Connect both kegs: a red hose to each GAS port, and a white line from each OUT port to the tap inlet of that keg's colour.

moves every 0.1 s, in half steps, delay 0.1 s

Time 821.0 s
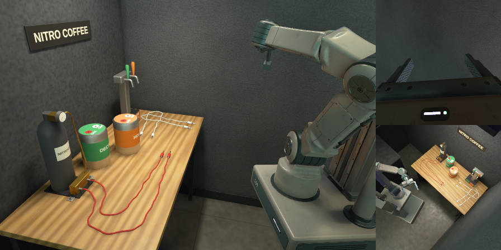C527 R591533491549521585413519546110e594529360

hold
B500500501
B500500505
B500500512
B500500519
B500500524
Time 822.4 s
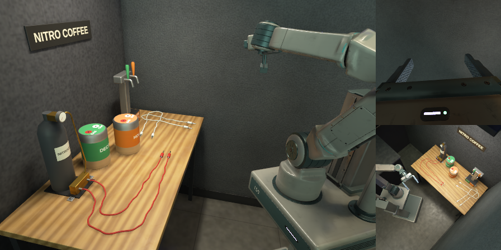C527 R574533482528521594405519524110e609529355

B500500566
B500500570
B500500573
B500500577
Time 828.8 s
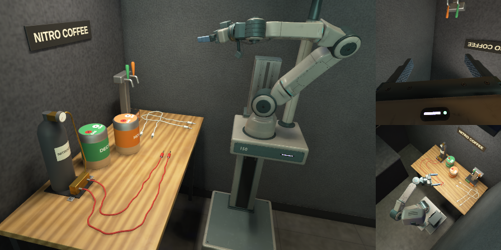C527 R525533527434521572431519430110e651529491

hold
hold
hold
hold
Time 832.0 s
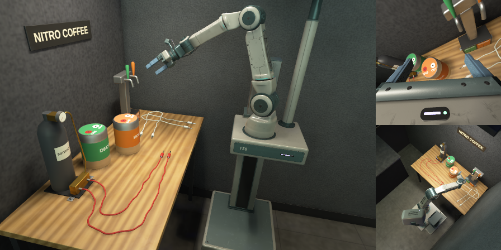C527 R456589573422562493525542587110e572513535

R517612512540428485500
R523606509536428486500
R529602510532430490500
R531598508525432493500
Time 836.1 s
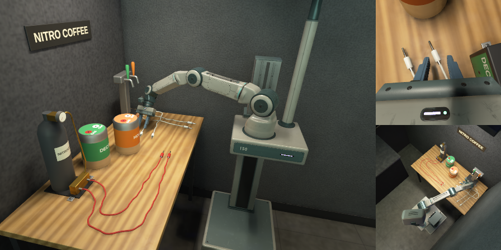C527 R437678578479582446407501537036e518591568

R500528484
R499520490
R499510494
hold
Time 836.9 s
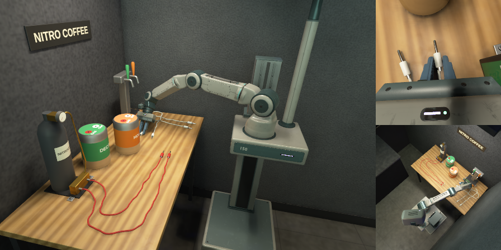C527 R438685574479582446407501537015e517594567

hold
hold
R498492500504504501500
R498480502506510501500
R498470504510522499500
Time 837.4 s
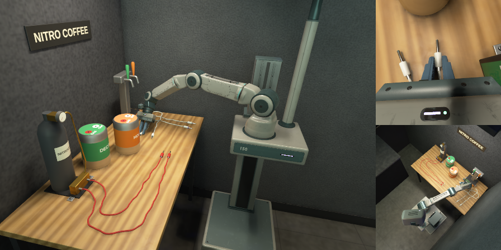C527 R437684574478583448408500539015e517590567

R501472508514534500500
R504474513516544502500
R510476517516552504500e516408470
R517480522514556504500
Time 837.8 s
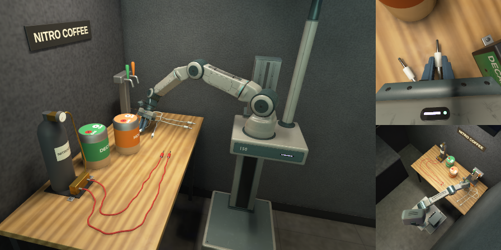C527 R437679575468586461418495558015e519576564

R521490525511556505500
R523500529507556509500
R521504529503558510500
R517498528497558510500
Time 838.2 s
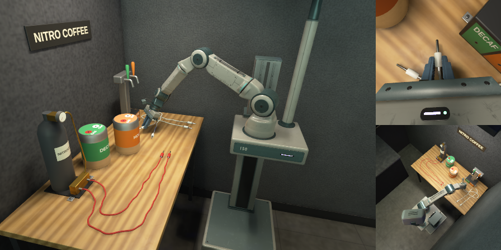C527 R442677581452587485449487585015e523562561

R513492528493556509500
R502496529489554509500
R493504525487554508500
R486510518485546506500
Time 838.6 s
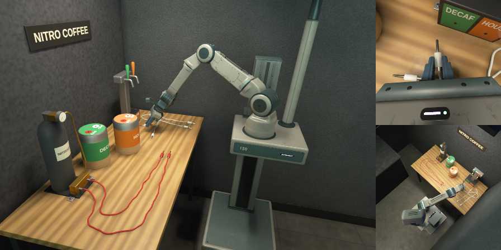C527 R444676587444583503489489599015e531560570

R482508514485538504500
R481510506490526503500
R481512504494514501500e488518498
R489506505e492512499
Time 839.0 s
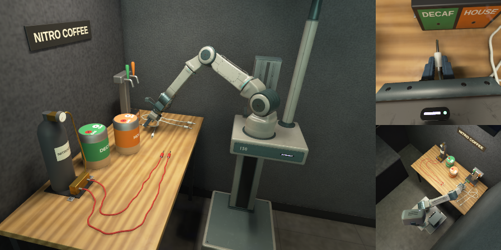C527 R441678589444582511518498598015e533565576

Re494504497
R498500498
hold
R498500500
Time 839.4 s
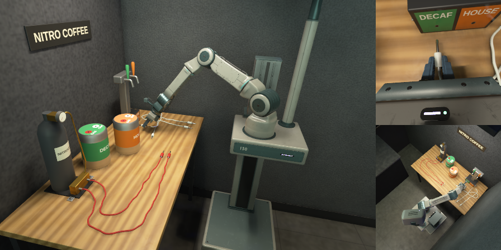C527 R439679590444582512520500598015e531566576

R487500504e487504488
R471500508e490520501
R466500510500502500500e503534525
R477498509e509530527
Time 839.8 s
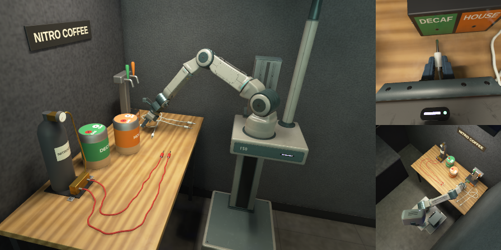C527 R436680590444582512519500598015e530568575

R485498508e506520517
R488500502e501514508
R488500502e499514506
R490498503e498512504
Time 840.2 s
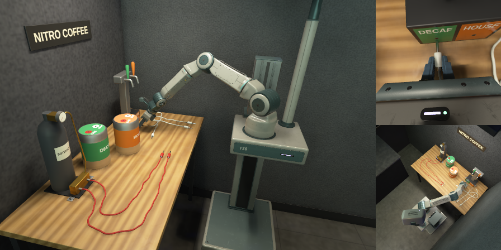C527 R432680592444582512520500598015e531574580

R490498503
hold
hold
hold
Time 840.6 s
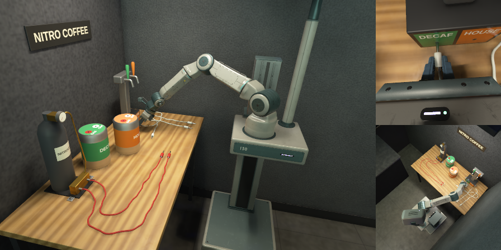C527 R430680592444582512520500598015e531576580

R492500503
R481500504
R477500505
R475498507
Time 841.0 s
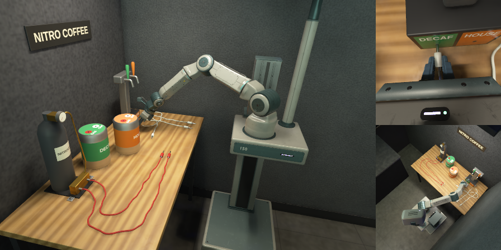C527 R429680592444582512520500598015e531578581

R473498507
R469498508
R463500509
R467500508
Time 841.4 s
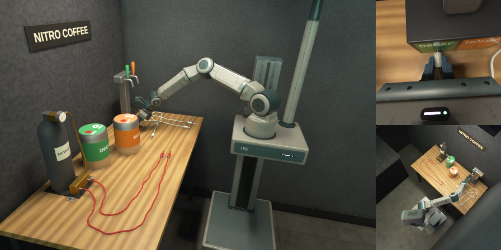C527 R425680593445583511520500598015e530583583

R473500507
hold
hold
R481500506
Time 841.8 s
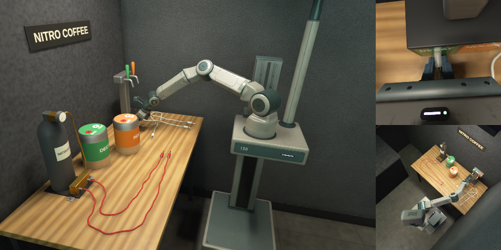C527 R424680593446583511520500598015e530585583

R490500503
R496500503
R500500502
R502498500
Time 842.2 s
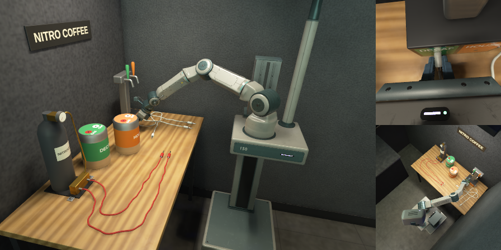C527 R424680593445583511520500598015e530583582

hold
hold
R502498500500500502515
hold
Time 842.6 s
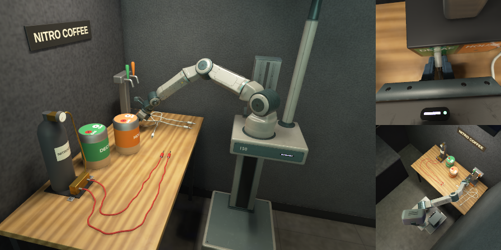C527 R424680593444582512520500598015e530582582

hold
hold
R500498498
R510478497
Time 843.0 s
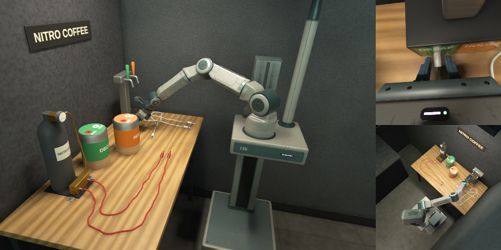C527 R424680593444582511520500598030e530582582

R521460497500500502500
R517460496497498508500
R508476497492496515500
R502486498487494523500
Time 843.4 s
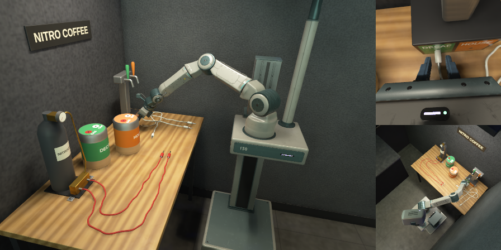C527 R427673593442581511520501598030e533575583

R503484494485492526500
R507482493480492530500
R509480493476490531500e550526551
R511478495472492531500e568550571
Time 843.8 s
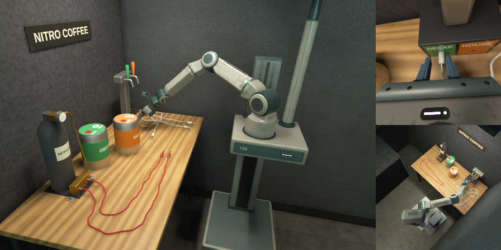C527 R428670592428569499513516598030e538573586

R514474498470492528500
R517474492464492526500
R526478489455494518500
R535480492447498507500
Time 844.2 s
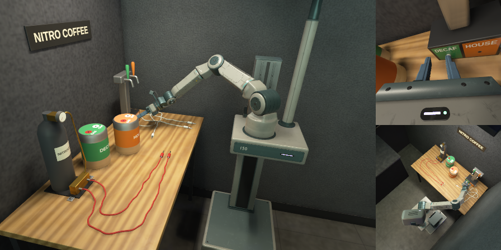C527 R431665590416550481502539592030e548580596

R537482493447500491500
R535488490450504478500
R531492492454508466500
R529496492459510460500
